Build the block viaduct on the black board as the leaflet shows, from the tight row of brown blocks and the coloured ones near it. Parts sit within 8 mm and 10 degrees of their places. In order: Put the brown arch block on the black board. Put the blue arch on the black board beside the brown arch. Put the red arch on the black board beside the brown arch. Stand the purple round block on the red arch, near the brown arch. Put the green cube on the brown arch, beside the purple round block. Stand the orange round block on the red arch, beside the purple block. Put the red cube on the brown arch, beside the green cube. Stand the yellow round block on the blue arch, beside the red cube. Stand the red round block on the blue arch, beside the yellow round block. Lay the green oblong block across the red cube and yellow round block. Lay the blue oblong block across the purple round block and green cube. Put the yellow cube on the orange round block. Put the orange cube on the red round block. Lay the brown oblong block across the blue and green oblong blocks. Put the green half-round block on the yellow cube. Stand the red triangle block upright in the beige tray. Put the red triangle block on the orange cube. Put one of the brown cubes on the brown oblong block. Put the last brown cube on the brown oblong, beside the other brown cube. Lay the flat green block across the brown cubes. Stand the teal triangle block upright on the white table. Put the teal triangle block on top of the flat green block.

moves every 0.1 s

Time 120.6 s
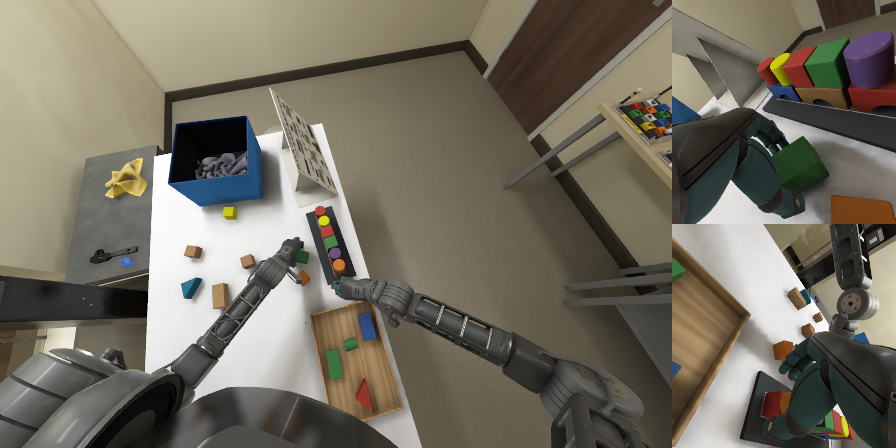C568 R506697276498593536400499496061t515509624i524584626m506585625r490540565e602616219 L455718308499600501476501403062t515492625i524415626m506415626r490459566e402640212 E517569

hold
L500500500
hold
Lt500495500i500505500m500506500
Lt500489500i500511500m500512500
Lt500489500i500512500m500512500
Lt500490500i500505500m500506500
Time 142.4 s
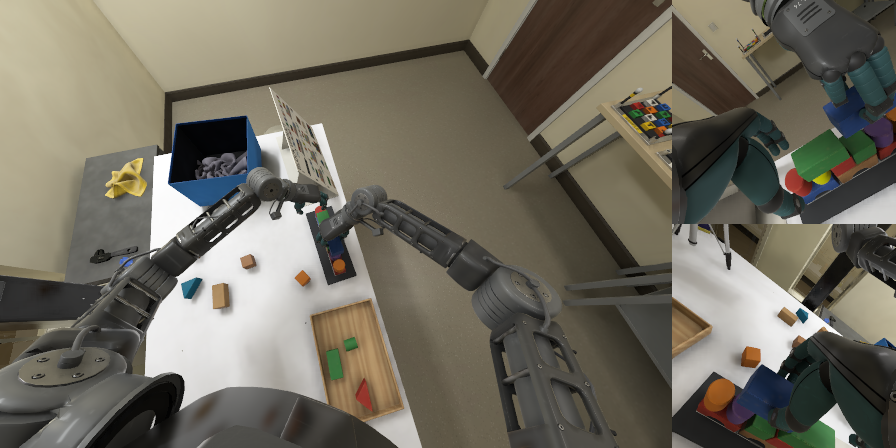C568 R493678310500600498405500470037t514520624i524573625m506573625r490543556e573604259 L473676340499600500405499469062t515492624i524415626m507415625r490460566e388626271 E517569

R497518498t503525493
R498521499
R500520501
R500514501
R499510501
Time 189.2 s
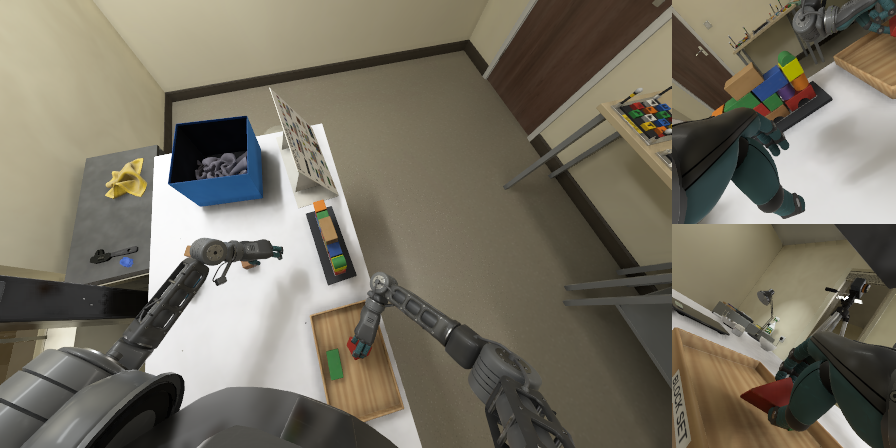C568 R514708228470576442465435433032t515522624i524569625m506570626r490543555e578633223 L434696300500600499405500468062t515492625i524415626m507415626r490460566e377628215 E517569

hold
R500500500
R500503501
R500509501499500500500
R498512501498501501500
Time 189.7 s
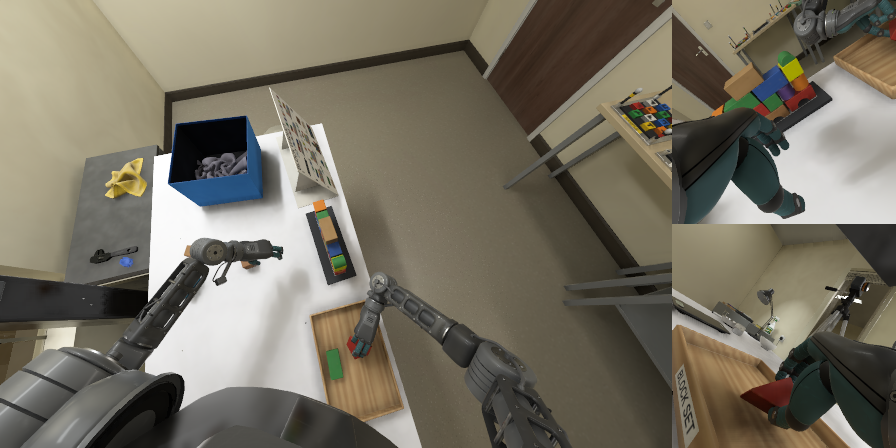C568 R513711228470575441465434434032t515522624i524569625m506570626r490543555e577633224 L434697300500600499405500468062t515492625i524415626m507415626r490460566e377628215 E517569

R498511501
R499508501
R500504501
hold
Rt501516496i497490497m501491497
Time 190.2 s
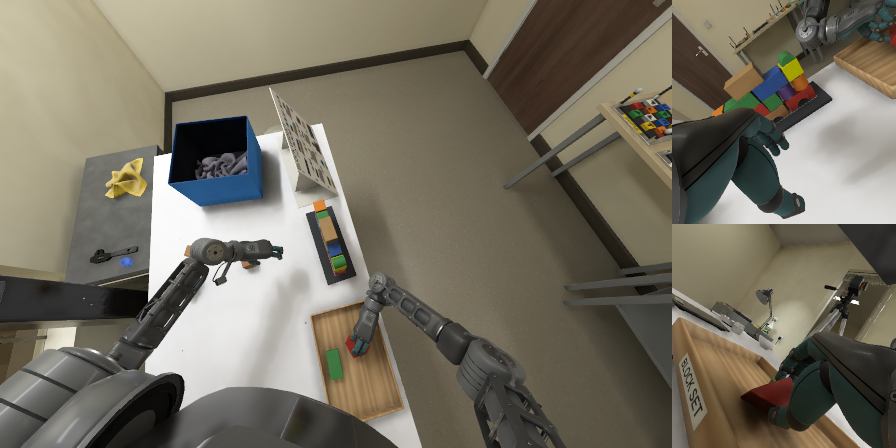C568 R513713228469574441465433434032t514523624i524569625m506570626r490543555e573634225 L434697300500600499405500468062t515492625i524415626m507415626r490460566e377628215 E517569

hold
R501500502t501509499i498495499m501495499 L501500499500502500500
R503499506t501501500i500499500m500499500 L504500496500504500500
R504499509t501498500i500502500m500502500 L509501493500507500500
R504498509t500496500i500504500m500504500 L515501488500512500500
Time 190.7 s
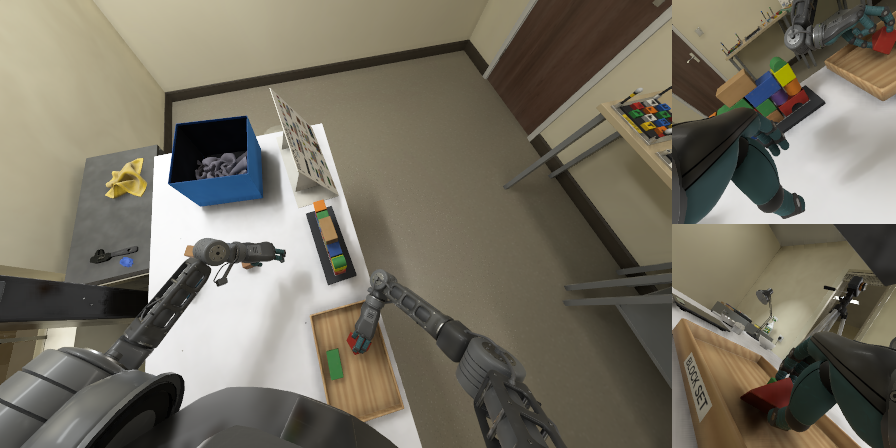C568 R514713231469575441465433434036t515520625i524571625m506572626r490543555e573634226 L437697297500600499403500476062t515492625i524415626m507415626r490460566e377627216 E517569

R504498508t500492500i500510500m500510500r500499502 L519501484501516500500
R504497508t500487500i500514500m500514499r500498506 L521502482500518500500e499502508
R503492507503500498500t501491500i500510500m500510499r500497507 L521502481500518500500
R502485504508500496500r500498506 L522502482500518500500
R501483500512500494500r500499505 L522502481500518500500
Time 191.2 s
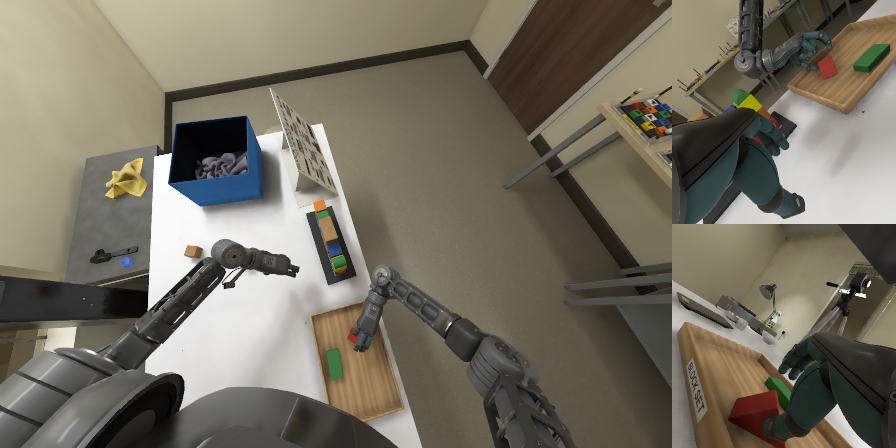C568 R516708234473580447462440429061t515509625i524584625m506585625r490540563e578632226 L448698287500600500401500510062t515492625i524415626m507415626r490460566e376628221 E517569

R499486496514500493500 L522502481500518500500
R498491495515500492500t500501500 L521501481500518500500
R497495494515501492500 L521501482500518500500
R497498494515501493500 L521501482500518500500
R497499493515500493500i499500500 L522502482500518500500
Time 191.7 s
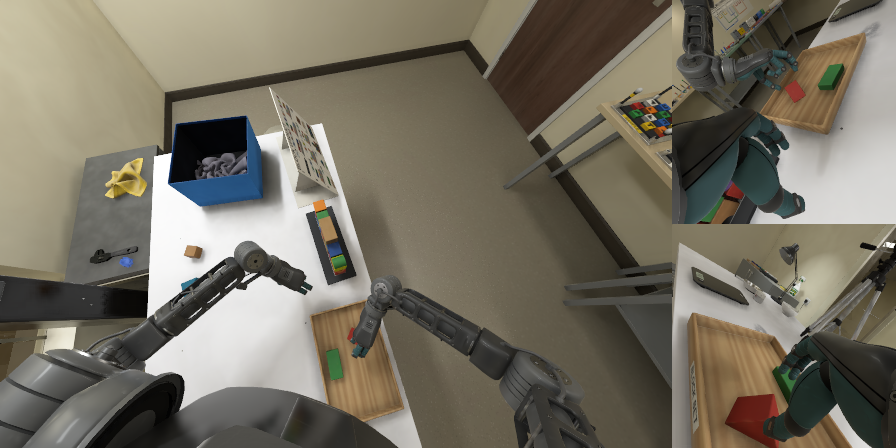C568 R515705232484594470456466417060t515509625i524584625m506585625r490540565e590626221 L458698278499600500408499540062t515492625i524415626m507415626r490460566e378630229 E517569

R497499493515500492500 L522502482500518500500e513510512
R497499492515500492500 L522501482499518500500e515510511
R497499493514500493500 L521501481499518500500
R497499494511500495500 L521502482500518500500
R497500496508500496500 L521502482500518499500
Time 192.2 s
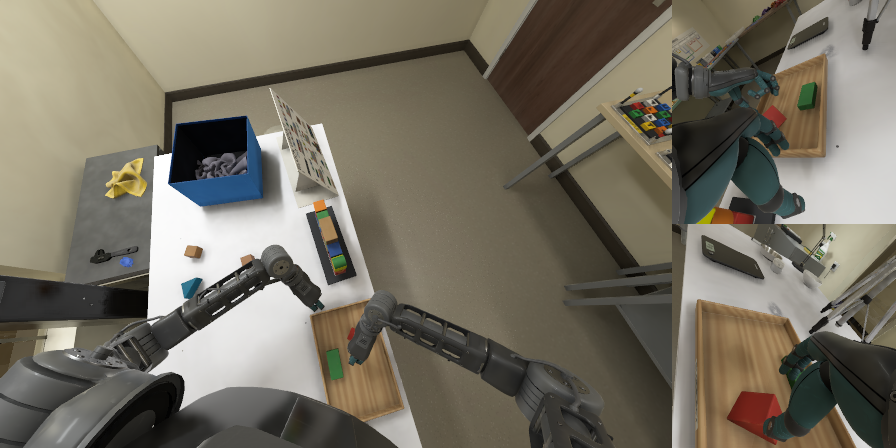C568 R514705229498600497453496412060t515509625i523584625m506585625r490540565e595624217 L471700267500600500430500571062t515492625i524415626m507415626r490460566e386635236 E517569

R499500498505500498500 L522502482500518499500
R503499497502500499500 L521501481500518500500
R511498493 L522501481500518500500
R518497489 L522502481500518500500
R523496486 L522502481500518500500
